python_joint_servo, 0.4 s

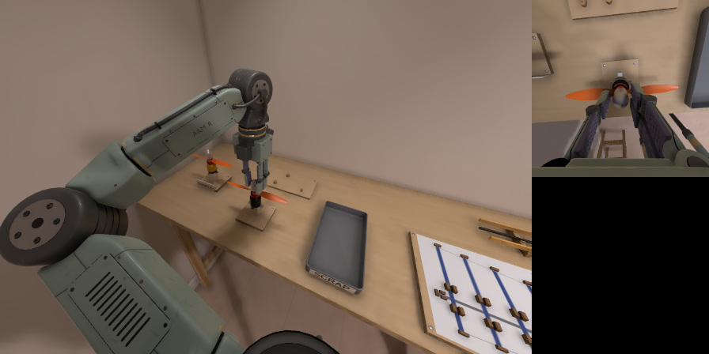R joints -83 106 63 107 -114 -109 161, 602 182 140, 0 0 -100, -23 -97 0, 32. Torso joints 568. Base. Head 18 37. Camera 238 27 461, 75 25 -61, 32 -95 0
arm.servo_j([-1.442, 1.855, 1.104, 1.866, -1.996, -1.908, 2.811])
arm.gripper.move(0.032)
torso.move(0.568)
base.move(0.000, 0.000, 0.000)
head.move(0.322, 0.652)

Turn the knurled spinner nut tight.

arm.servo_j([-1.428, 1.901, 1.068, 1.813, -2.041, -1.942, 2.816])
arm.gripper.move(0.071)
torso.move(0.569)
